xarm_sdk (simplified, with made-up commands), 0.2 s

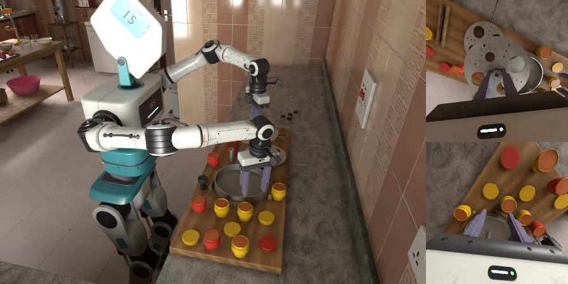R 578 -158 130, -5 7 -100, -85 -53 0, 62. L 538 128 218, 0 1 -100, 52 -85 -1, 27. Base. Camera 652 -1007 832, -22 83 -51, 97 24 -1
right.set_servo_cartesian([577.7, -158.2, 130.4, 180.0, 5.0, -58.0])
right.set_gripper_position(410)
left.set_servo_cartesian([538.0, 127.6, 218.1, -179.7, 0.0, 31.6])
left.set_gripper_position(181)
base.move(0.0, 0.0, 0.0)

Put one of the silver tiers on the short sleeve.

right.set_servo_cartesian([597.3, -197.1, 131.5, 180.2, 0.3, -49.5])
right.set_gripper_position(456)
left.set_servo_cartesian([531.0, 87.4, 226.1, -179.8, 0.0, 31.6])
left.set_gripper_position(2)
base.move(-0.1, 0.0, 0.0)
